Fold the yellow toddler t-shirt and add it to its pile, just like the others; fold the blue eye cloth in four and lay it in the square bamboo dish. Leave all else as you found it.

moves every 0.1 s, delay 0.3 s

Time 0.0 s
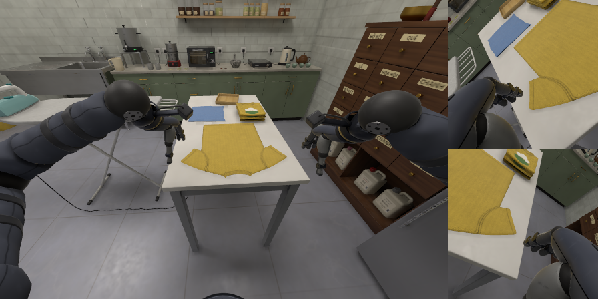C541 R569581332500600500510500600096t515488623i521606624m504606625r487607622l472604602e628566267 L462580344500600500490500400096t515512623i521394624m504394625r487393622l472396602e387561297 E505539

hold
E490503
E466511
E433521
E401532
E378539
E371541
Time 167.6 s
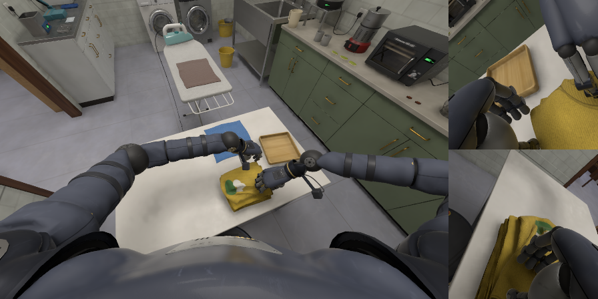C559 R547661297497600498401497485037t515521624i521573625m504572625r488573621l472575609e629572269 L533660331503600501407503463035t515478624i521428625m504428625r487428622l472426609e432601301 E500557

R499502500
R500501500
hold
hold
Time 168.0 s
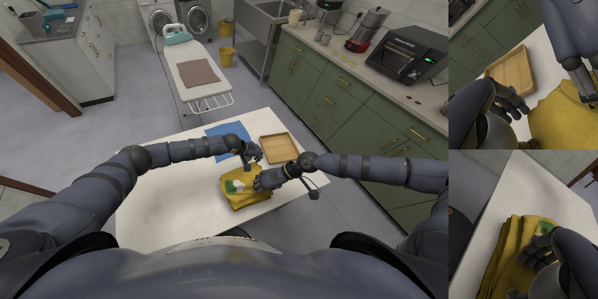C559 R545663297498600499401498484037t515521624i521573625m504572625r488573621l472575609e628574270 L534662331503600501407503463035t515478624i521428625m504428625r487428622l472426609e434602300 E500557

hold
R500501500 L500501500
R500502500 L500503500
R500504500 L500504499
R500505500 L500505499
R500505500 L500506499
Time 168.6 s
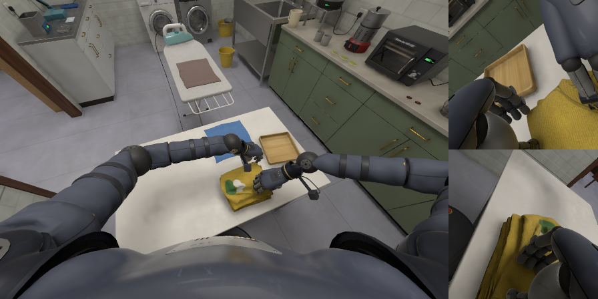C559 R546664297498600499401498484037t515521624i521573625m504572625r488573621l472575609e627574270 L534662331503600501407503463035t515478624i521428625m504428625r487428622l472426609e434602300 E500557

R500505500 L500506499
R500506500 L500506499
R499506499500499500500 L500506500
R499506499 L500506500
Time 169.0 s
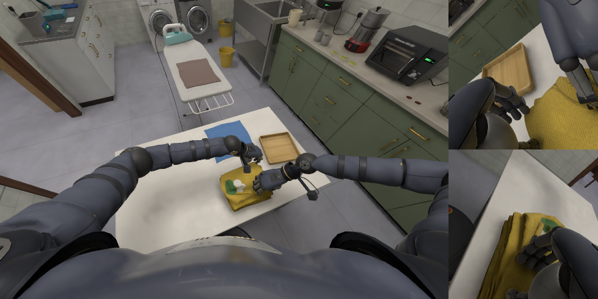C559 R546666297498600499401498484037t515521624i521573625m504572625r488573621l472575609e627575271 L534665331503600501407503463035t515478624i521428625m504428625r487428622l472426609e435603300 E500557

R500505500 L500505499
R501505500 L500504499
R501505500m500501501 L500503500
Rr500501501 L500502500t500501500
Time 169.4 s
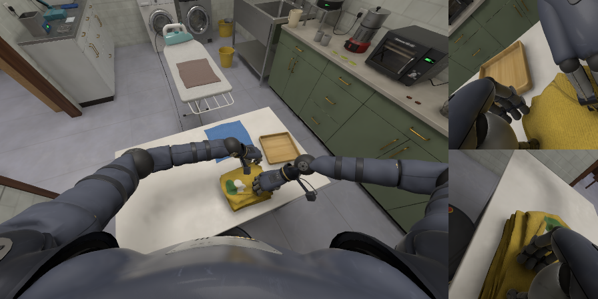C559 R545668297498600499402497483036t515521624i521573625m504572625r488573621l472575609e626576271 L534667330503600501407503463035t515478624i521428625m504428625r487428622l472426609e435604299 E500557

hold
Rm500502501r500502501
hold
R501504499
hold
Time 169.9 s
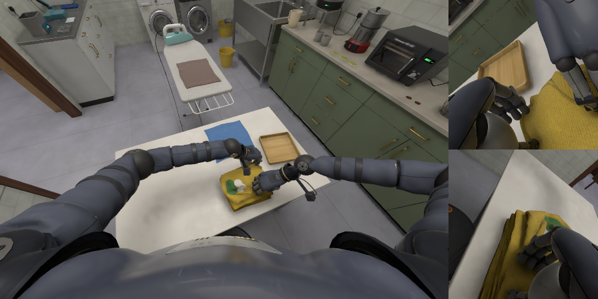C559 R545668297497600500402497483036t515521624i521573625m504572625r488572621l472575609e626577271 L535668330503600501407503463035t515478624i521428625m504428625r487428622l472426609e436605299 E500557

R501502499m499503501 L500501500
R501501500m500502501r500499501l500497500 L500502500t500499500r501503500l500503500
Rt500506499i500497499m500499500r500495500l500494500 Lt500495499i500502500m500501500r501506500l500506500
R500502500t501511498i500495499m500498500 Lt501491498i500504499m500502499
Rt501516496i500492498m500496499 L499500500t501490498i500505499m500503499
Rt501518495i500490498m500495499r500497500l500498500 Lt501486497i500507499m500504499r500502500l500502500
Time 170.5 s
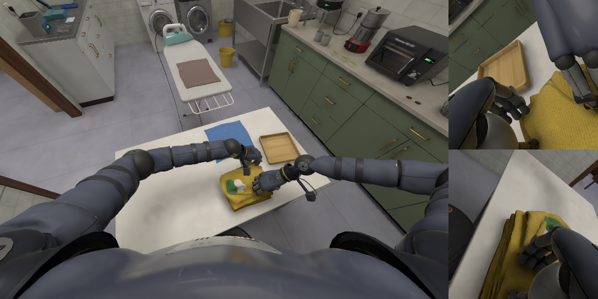C559 R545668297497600500402497483036t515521624i521573625m504572625r488572622l472573609e626577271 L534668330503600501407503463034t515478624i521428625m504428625r488429622l472427609e436605299 E500557

R501502500t501511497r500496500l500498500 Lt501490498
Rm500496500r500496500l500497500 Lt501491498i500506499m500504500r500503500l500502500
Rt500500501i500498501m500497500r500495500l500496500 L500500500t500496499m500504500r500503500l500503500
R501502500m500497500 L499500500t500498500r500503500l500503500
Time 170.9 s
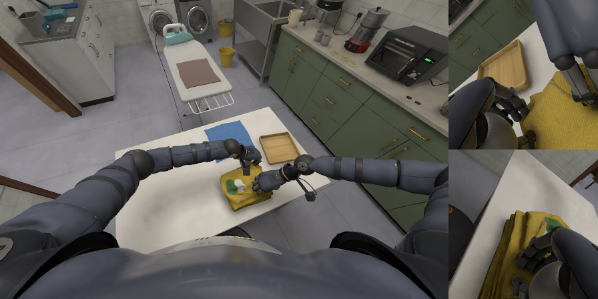C559 R545668297497600500402497483010t516540620i521562623m504567624r488568621l472569609e626577271 L534668330503600501407503463016t516465622i521435624m504432624r488434622l472432609e436605299 E500557

R500502500m500497500r500495500l500497500 Li500502500m500503500r500503500l500503500
Rt500499501r500495500l500497500 Lt500501501l500503500
Rt499496502i500501501 Lt499503501i500500501m500501500r500502500
Rm500499501l501498500 L500501500i500501500r500502500l500502500
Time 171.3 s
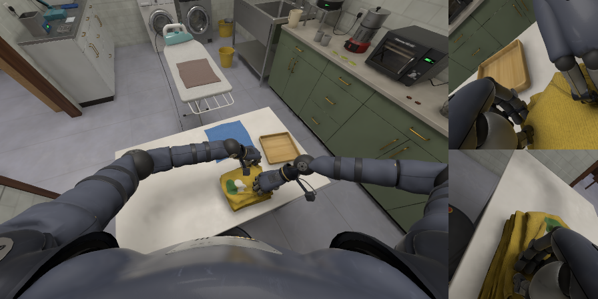C559 R545668297497600500402497483006t516541620i521560624m504564624r488564621l472564609e626577272 L534668330503600501407503463008t516460621i521439624m504436624r488438622l472435609e435605299 E500557

Rr500497500l501498500 Lt500502501r500502500l500502500
R501502500t500501500i500499499m500498500r500497500l500498500 L499500500t500500501
Rt500502500i500498500r500497500l500498500 L499500500t501494499i500504499m500502500
R501502500i500498500m500498500 L499500500t501492498i500505499m500503500r500501500
R501502500t500503499i500498500m500498500 Lt501491497i499506499m500504500l500501500
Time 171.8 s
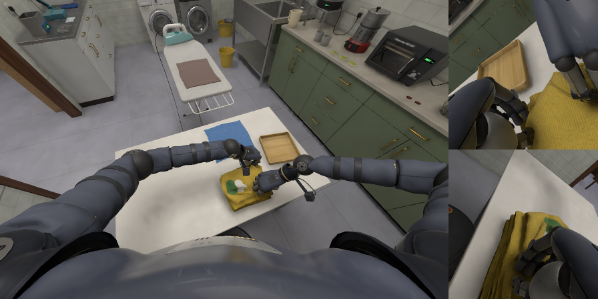C559 R544668297497600500402497483009t515538622i521560625m504563625r488560622l473561609e626577272 L534669330503600501407503463009t515463622i521439624m504438624r488441622l472439609e435605299 E500557

R501502500t501508497i499495498m500496499r500497500l500499500 Lt501491496i499507498m500504499r500502500l500502500
R501502500t501507498 L500501499t500493497r499503500l500502500
Rt501503499i500498499l500499500 Lt500496499i500505499m500501500l500502500
Ri500499500m500499500l500499500 Lt500498500i500504499
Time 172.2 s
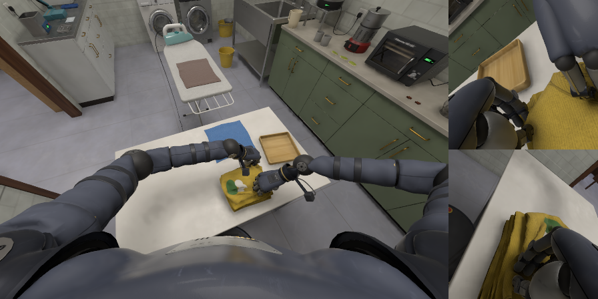C559 R544668297497600500402497483005t515539622i521558624m504561625r488559622l473559609e626577272 L533668330503600501407503463002t516458622i521441624m504441624r488442622l472440609e435605299 E500557

Rt501503499i500498499m500499500 Lt501496499i500505498
R501502500t501508497i500495498m500497499 L500500500t501494498i500507498m500501500r500501500l501501500
Rt502512496i500493498m500496499r500498500 L499500500t501492497i500508498m500502500
Rt502517492i500490496m500495498 Lt502487495i500511497m500503499
R500502500i499489496r500498500l500499500 Lm500503499r500501500l500501500
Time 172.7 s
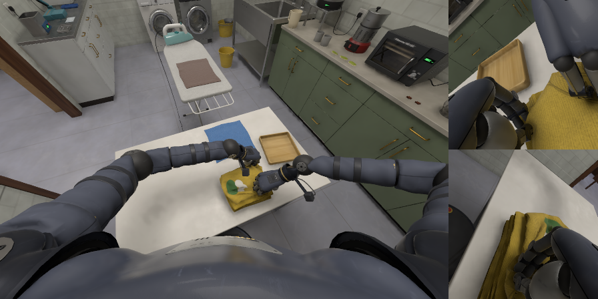C559 R544668297497600500402497483000t516543621i521557624m504558624r488557622l472558609e626577272 L533669330503600501407503463000t515457622i521441625m504443624r487445622l472442609e435605298 E500557

Rt502513494i499490496m501496499r500497500l500498500 Lt502484493i499513495m500504498l500502500
Ri499489496 Lt503482491i498516494m500504498r500502500
Rt503512494i499488495m500496499 L499501500t503482491
Rt503513493i499486495m500495498r500497499l500498500 Lt503482491i499517494l500501500
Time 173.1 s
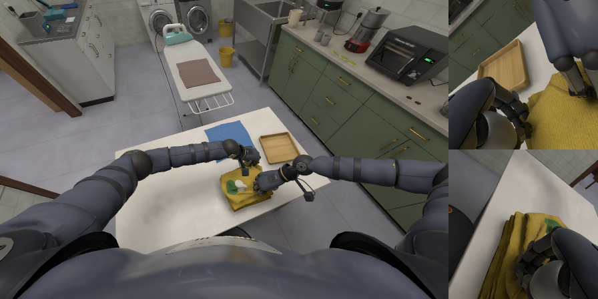C559 R544668297497600500402497483000t515550619i521555624m504555623r487556622l472557609e626577272 L533668330503600501407503463000t515455621i522441625m504446623r487446622l473443609e434605298 E500557

Lt504482491m501503499
R501502500 Lt504482491r500501500l500501500
R501501500t503514493m501495498r500498500 L500500500i498518493
R500499499 L499498500t503482491m500504499l500501500
R500496499500501499500i499486494e500494503 L499495500
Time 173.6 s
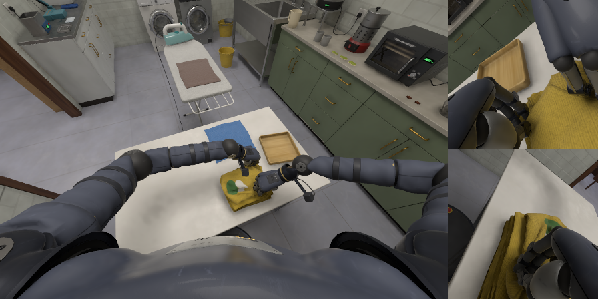C559 R544668297497600500402497483000t515550619i521555625m504554624r487553622l472554609e626577272 L533668330503600501407503463000t515453621i522441626m504448623r487448622l473446609e434605298 E500557

R500493499500501498500e501492503 L498492501501500499500
R500490499500500498500m500494498l500499500 L498490500t504481491r500501500l500501500
R499489498500500498500 L497488500500500499500
R499488498501500498500t503515493 L498487500500500499500i500519493
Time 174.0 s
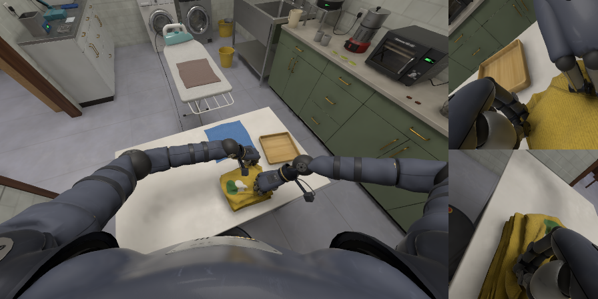C559 R543667296498600500401498483000t515550619i522555625m505555624r487552622l472554609e626576273 L532667330503600501407503463000t514453621i520441626m504448623r487448622l473447609e433605298 E500557

R499487498501500498500r500499500 L498487500m500505498
R499487498501500498500 L498487501500500499500t504481490r500501500
R499488499501500498500t503516492i498486494m500494497r500499500l500499500 L497488501i498519492l500501500
R499489499 L497489500501500499500t504480490i498519492
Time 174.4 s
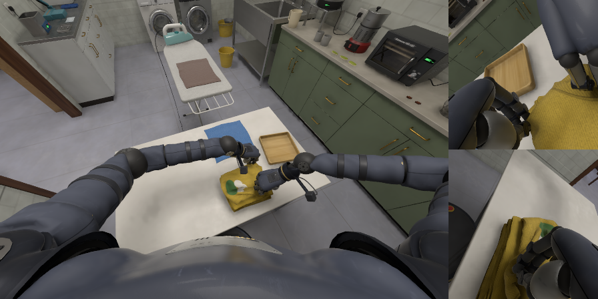C559 R543662296501600501401501483000t515550620i522555625m504554624r487552622l472553609e627573272 L532662330505600502407505463000t514452621i521441626m504448623r487449622l472448609e431603299 E500557

R498491499500500499500r500499500 L498491500
R499494499500500499500i498485494m501493497 L499494500
R500496499 L500497500
L500499500
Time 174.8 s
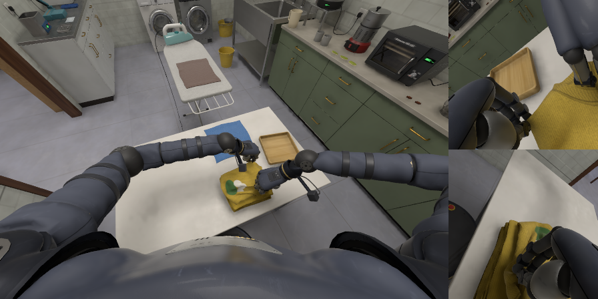C559 R543657295504600502401504483000t515551620i522555625m504554624r487550622l472552609e628571272 L531657330506600503407507463000t514452621i521441626m504449623r487450622l472448609e429602300 E500557

R500500500i496486494l500499500
Rt503516491
Li498520492
Ri499484493
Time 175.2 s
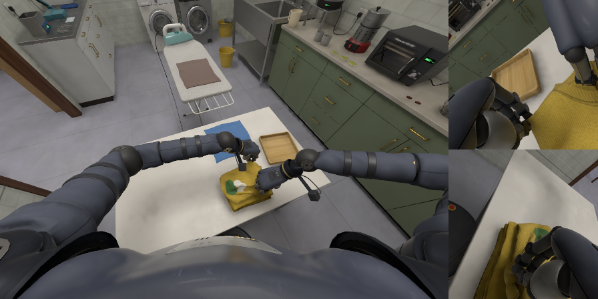C559 R543656295504600502402505483000t515551620i524553625m504554625r487550622l472552609e628570272 L530656330506600502407507463000t515452621i522441626m504449623r487450622l472449609e428601300 E500557

Rr500499500
Lm501505498r500501500
hold
Ll500501500
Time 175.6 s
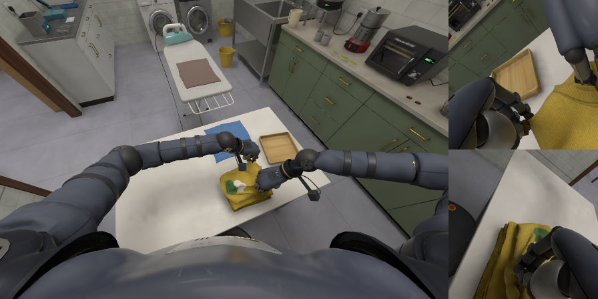C559 R543656295504600502402505483000t515551620i522555625m504554625r487550622l472551609e628570272 L530656330506600502407507463000t514451621i524443626m504449624r487450622l472449609e428601300 E500557

R500500500500501500500t503514493i498486494r500501500l500501500
R500500501500502500500t502504499i498492497m500497499r500503500l500503500
R501500501500504501500t501490503i499500499m500502500r500507500l501506500
R502500502501505502500t500486504i499503500m500504501r500507500l500506500
R502500502501506503500t501484503i500505500m500507501r500508500l500505500
R502500502500507503500t501490502l500506500
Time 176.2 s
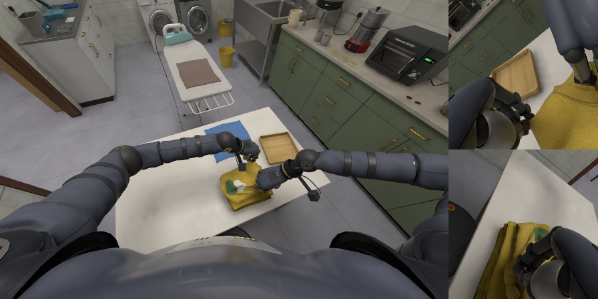C559 R543656295504600502401505485000t515550620i522554625m504553625r487550622l472552609e628570271 L530656330506600502407507463000t514451621i524443626m504448624r487451622l472449609e428601300 E500557

R502500502500508503500t500493501i500505501m500505500r500506500l500507500
R502500502500509503500i500504500
R502500503501509503500t500495500i500506500m500505500r500506500l500506500
R502501503501509503500m500504500
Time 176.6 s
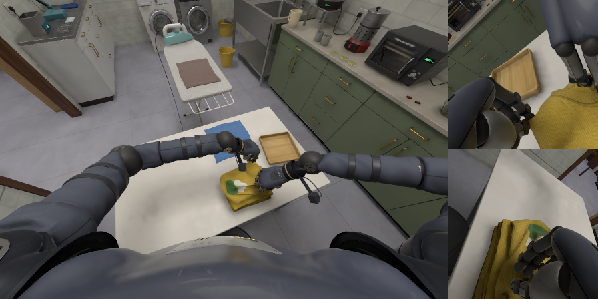C559 R544656296501600502400501493010t515534624i521559625m504559625r487559621l472560609e629570268 L530656330506600502407507463000t514451621i524443626m504448624r487451622l472450609e428601300 E500557

R502501502500510504500t500494500i500506500m500506500r500506500l500506500
R502501502500510504500
R501501502501510504500t500494500i499506500m500506500r500506500l500506500
R501501502501511504500t500495500
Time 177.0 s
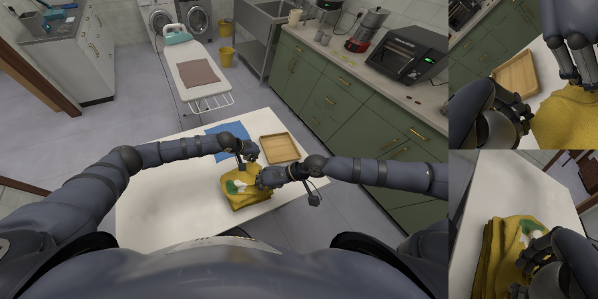C559 R544656297497600503400496507021t515529625i521565625m504565625r487566621l472567609e631570265 L530656330506600502407507463000t514450621i524443626m504448624r487451622l472450609e428601300 E500557

R501501501501511504500t500494500i500506500m500506500r500506500l500506500
R500501501500510503500t500495500
R500502501500509503500i500503500m500504500r500503500l500503500
R500504501500508502500m500502500
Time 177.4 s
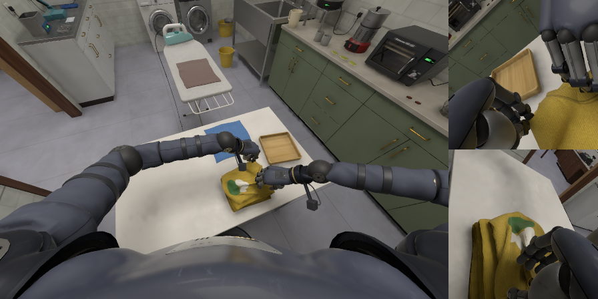C559 R545657298491599505403490522034t515523625i521572625m504571625r487572622l472574609e633570260 L530656330506600502407506463000t514450621i524443626m504448624r487451622l472450609e428601300 E500557

R500506501500506501500l500501500
R500509501500505500500
R500511501500505500500
R500512501500504500500
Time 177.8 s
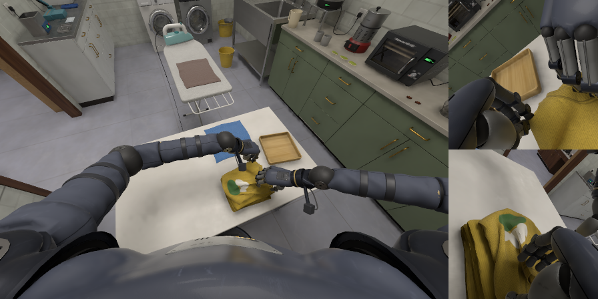C559 R545658299488599506408486536043t515518625i521576625m504576625r487576622l472578609e633572257 L530656330506600502407507463000t514450621i524443626m504448624r487451622l472450609e428601300 E500557

R500512501500504500500
R500511500499504500500
R499510500499503500500
R499508500500502500500
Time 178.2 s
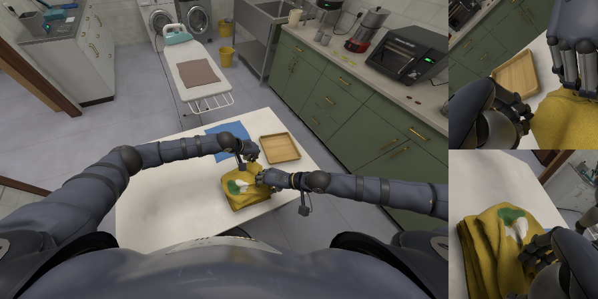C559 R545662299488599507410486542044t515518625i521576625m504577626r487577622l472579609e633576256 L530656330506600502407506463000t514450621i524443626m504448624r487451622l472450609e428601300 E500557

R500506500
R500503500500501500500
hold
hold
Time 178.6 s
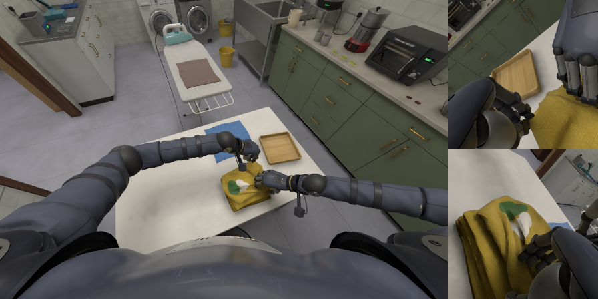C559 R545666299488599506412486546044t515518625i521576625m504576625r487577622l472579609e632580255 L530656330506600502407507463000t514450621i524443626m504448624r487451622l472450609e428601300 E500557

Rt500503500i500498500m500499500r500494500l500494500
Rt501508499i500496500m500498500
Rt500502500i500499500m500499500r500495500
Rt500508498i500496499m500497499r500496500l500497500
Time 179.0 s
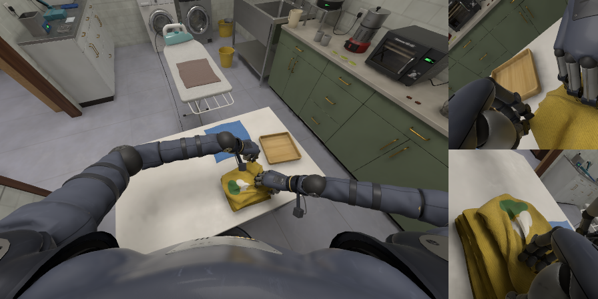C559 R545667299488599507413486547043t515518625i521576625m504576625r487577622l472578609e632580255 L530656330506600502407507463000t514450621i524443626m504448624r487451622l472450609e428601300 E500557

Rt501513497i500492498m500495499l500497500
Rt501515497i500492499
Rt502517495i500490498m500494499r500498500l500498500
Rt501511497m500495499r500497500l500497500
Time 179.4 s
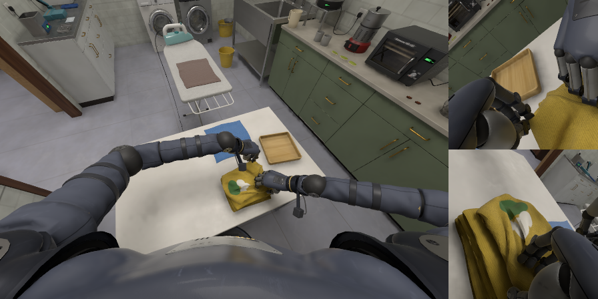C559 R545667299488599507413486547032t515526623i521572625m504573625r487570622l472572609e632580254 L530656330506600502407507463000t514450621i524443626m504448624r487451622l472450609e428601300 E500557

Rt500508498i500493499m500494499r500496500l500496500
Rt500502500r500495500l500496500
Rt500504499i500495499m500495500l500496500
Rt500504499r500496500l501496500
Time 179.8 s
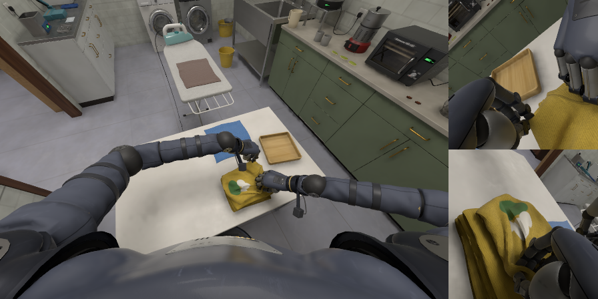C559 R545667299488599506413486547006t517543619i521561623m504567624r487567622l472568609e632580254 L530656330506600502407507463000t514450621i524443626m504448624r487451622l472450609e428601300 E500557

Rt501508497i500493498m500495499
Rr500497500l500498500
Rt501513495i499490497m500495499l500498500
Rt501513494r500498500
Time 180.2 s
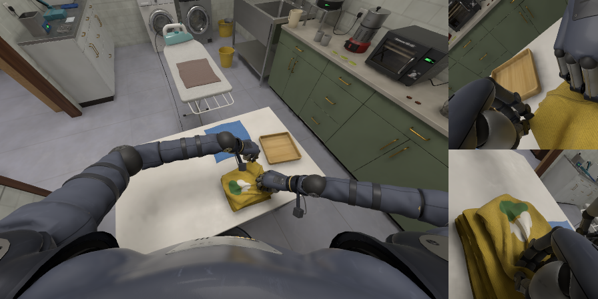C559 R545667299488599506413486547002t517544620i521560623m504562624r487561622l472563609e632580254 L530656330506600502407507463000t514450621i524443626m504448624r487451622l472450609e428601300 E500557

Rt501514494i499488497m500495499r500498500l500498500
Rt501515493i500487496m500495498r500498500l500498500
Rt501516493r500498500l500498500
Rt501517492i499486495m501494498r500498500l500498500
Rt501517492i499486495l500498500
Ri499485495r500498500
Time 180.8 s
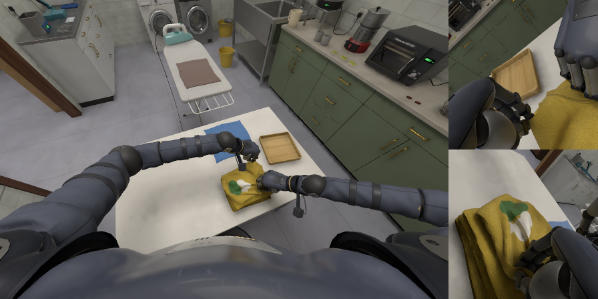C559 R545667299488599506413486547000t517545620i521559625m504559624r487558622l472560609e632580254 L530656330506600502407506463000t514450621i524443626m504448624r487451622l472450609e428601300 E500557

Rt502518492m500494498l500499500
Rl500499500
Ri500484494m500494498r500499500l500499500
Rt502519491m500493498r500498500l500498500
hold
Ri499483494m501493497
Rt501520491m501493497
R500499499500499500500t501520490r500499500 L500499500500500499500
R500497499i497482493m500492497r500498500l500499500 L500498501
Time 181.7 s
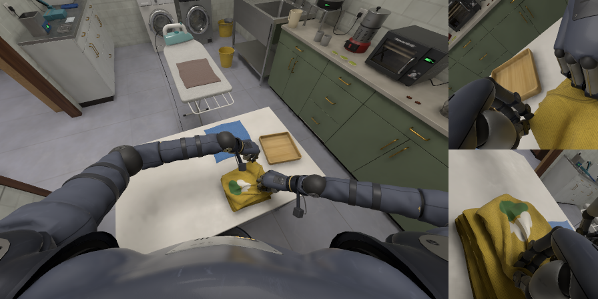C559 R545667299488599506413486547000t518545621i522560625m504557625r487554622l472555609e632580254 L530656330506600502407507463000t514450621i524443626m504448624r487451622l472450609e428601300 E500557

R500494499500498499500t500521490 L499497501
R500493498500497498500i498482493 L498496502
R500492497500496498500 L498496502
R499491497500496498500i500481493l500499500 L498495502
R498490498500495497500m501492496 L497494502
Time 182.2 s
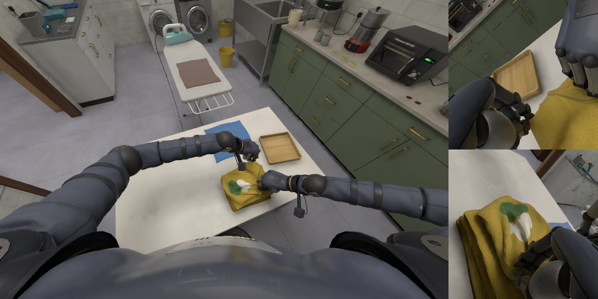C559 R545666299488599506412487545000t517545622i520560626m504557625r487553622l472554609e632579255 L530655330507600502407507463000t514450621i524443626m504448624r487451622l472450609e428601300 E500557

R497489498500495497500t502522489r500499500e500491508 L496493502500500499500
R496488497500494497500 L496493502
R496488497500494497500 L495493502
R495488496499494497500 L494493503501500499500
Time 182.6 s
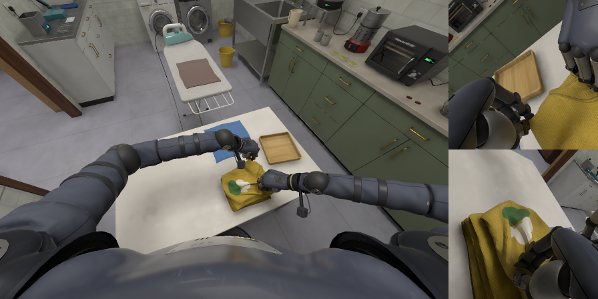C559 R545662298491599506409490540000t517545622i520560626m504557625r487552622l472554609e632576256 L529653331507600503407507463000t514450621i524443626m504448624r487451622l472450609e427600300 E500557

R495487497499494497500 L493492503
R494486498500493497500 L492491503
R494486498500493497500 L491491503
R493486498500493496500 L491491504500500499500
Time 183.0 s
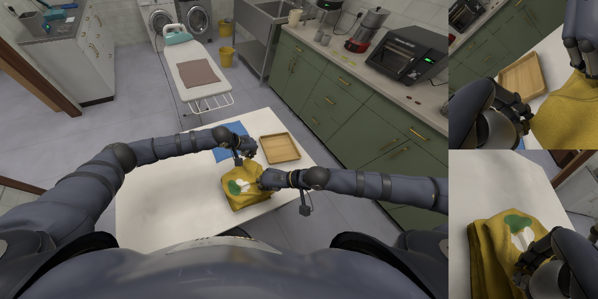C559 R543657297495600505405494532000t517545622i521560626m504556625r487551622l472553609e633573259 L527650332508600503408509463000t514450621i524443626m504448624r487451622l472450609e424599301 E500557

R492486498500494496500 L491490504e490491502
R491485498499494497500 L490489504500500499500
R490485498499495498500 L488490504501500499500
R488485499500496498500 L487489504501500498500
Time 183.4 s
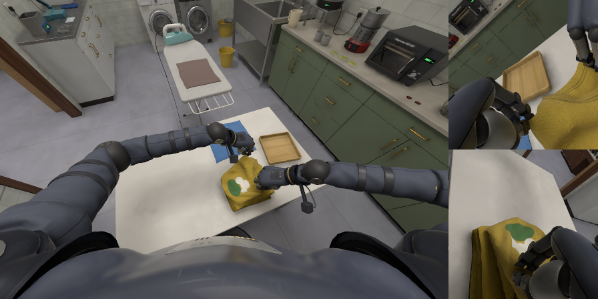C559 R541651296500600505402499522000t517545622i521560626m504556625r487551622l472553609e632571262 L524647334509600504408510463000t514450621i524443626m504448624r487451622l472450609e420597301 E500557

R486485499500496498500 L484489504
R485485499500496498500 L483489504500500498500
R483485500500496498500 L482489504
R481485501500496498500 L481488504501500499500
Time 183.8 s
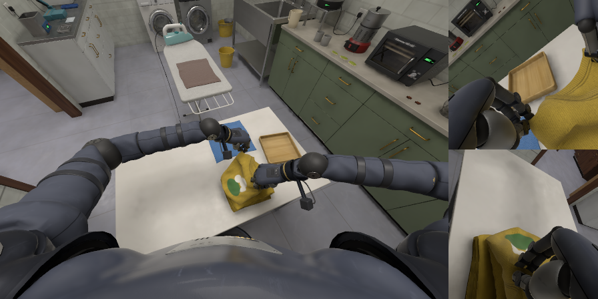C559 R537645295503600504401503514000t518545622i521560626m504556625r487551622l472553609e630571267 L519642336511599505408512463000t514450621i524443626m504448624r487451622l472450609e415594301 E500557

R480486500500496498500 L480488504501500498500
R479486500499496498500 L479489504
R478486500499496498500 L478489504500500499500
R478487501500497498500 L478489504500500499500
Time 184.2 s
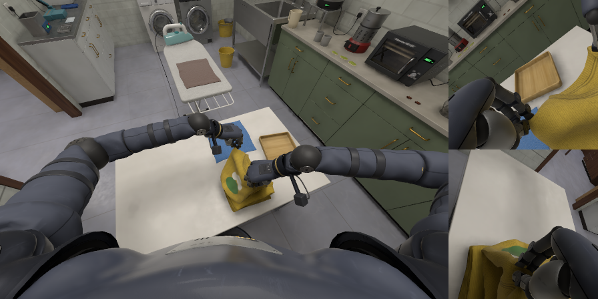C559 R530638295506600505401506508000t518545622i521560626m504556625r487551622l472553609e626572274 L511637337513599505408514463000t514450621i524443626m504448624r487451622l472450609e408590299 E500557

R479488501500497499500 L478489503501500498500
R479488501500497499500e480496523 L478489503
R479489501500497498500 L479490503500500499500
R479490501500497498500 L480490503
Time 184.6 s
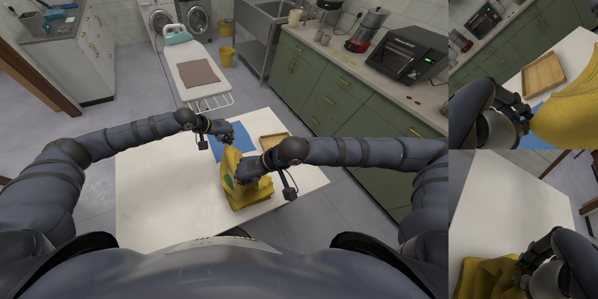C559 R521633295509599504400509503000t518545622i521560626m504556625r487551622l472553609e618572285 L502632339516599506409517463000t514450621i524443626m504448624r487451622l472450609e400587296 E500557

R481491502500497499500 L481491503500500499500
R483491501500497499500 L482492503
R484492501 L484493502500500499500
R485493501500498499500 L486493502
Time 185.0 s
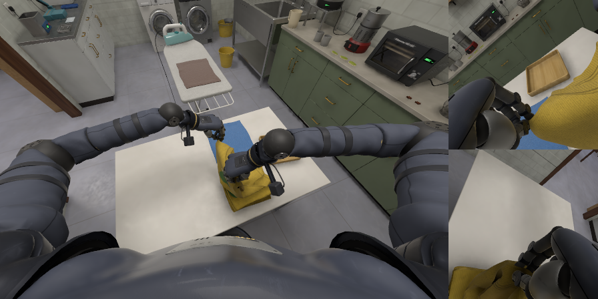C559 R512628296511599505401511498000t518545622i521560626m504556625r487551622l472553609e609571295 L493628341518598507409519463000t514450621i524443626m504448624r487451622l472450609e393583292 E500557

R487494501 L488494502e491493495
R491496501500499500500 L491496501501500500500e494494497
Le497497498
hold
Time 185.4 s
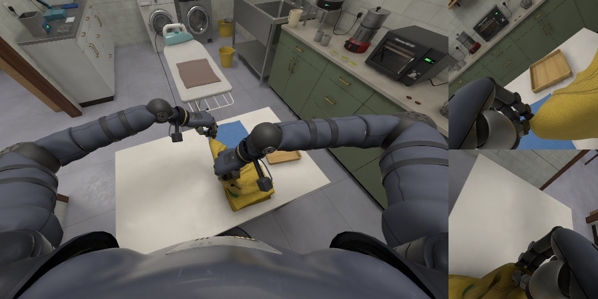C559 R505624297513599505401513495000t518545622i521560626m504556625r487551622l472553609e602570301 L486625342519598507409520463000t514450621i524443626m504448624r487451622l472450609e388581289 E500557

R501500499 L501500500
hold
hold
hold
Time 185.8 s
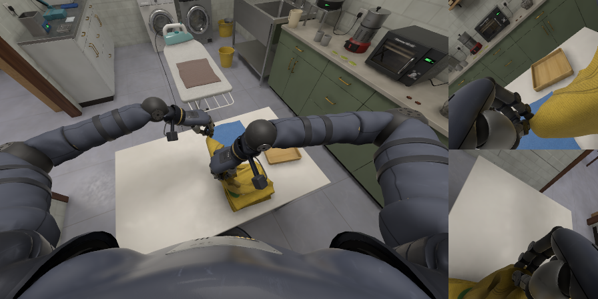C559 R502623297513599505401513494000t518545622i521560626m504556625r487551622l472553609e599570302 L484623342519598508409521463000t514450621i524443626m504448624r487451622l472450609e386579288 E500557

hold
hold
hold
hold
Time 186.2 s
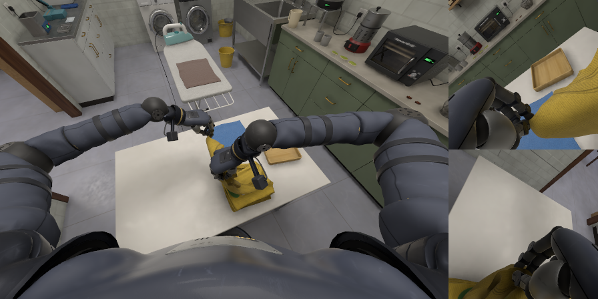C559 R502623297513599505401513494000t518545622i521560626m504556625r487551622l472553609e599570302 L484624342519598508409520463000t514450621i524443626m504448624r487451622l472450609e386579288 E500557

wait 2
R500496500 L500496500
R500492500 L500492501
R500489500 L499489502
R500488500 L499487502
R499486501 L499485502
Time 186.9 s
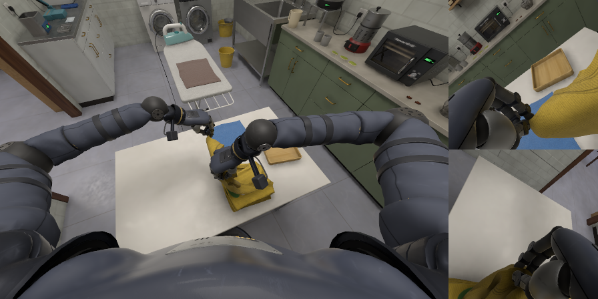C559 R502622297513599505401513494000t518545622i521560626m504556625r487551622l472553609e599570302 L484622342519598508409521463000t514450621i524443626m504448624r487451622l472450609e386579288 E500557

R499484502 L499484502
R499483502 L498483503
R499482502 L498482504
R498481502 L498481504
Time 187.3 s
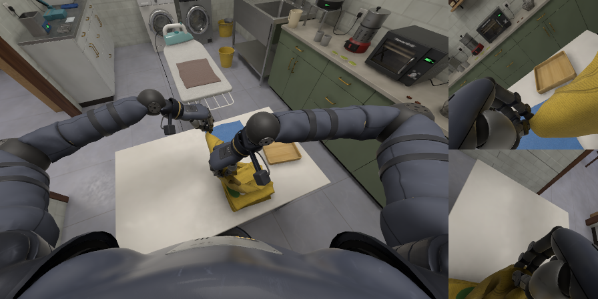C559 R502617297513599505401513494000t518545622i521560626m504556625r487551622l472553609e599567303 L484617343519598508409521463000t514450621i524443626m504448624r487451622l472450609e386577288 E500557

R498480503 L498481505
R498480504 L497480505
R497480504e498486503 L496479506
R497480504e497484503 L496479506
